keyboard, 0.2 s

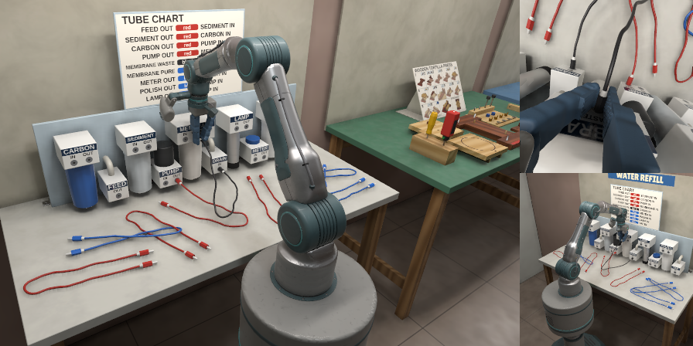R -187 595 1283, -4 100 4, -82 0 -57, 12. Base. Camera 796, 3 49 87, 100 -6 0

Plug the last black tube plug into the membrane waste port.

> f2 s1 z15
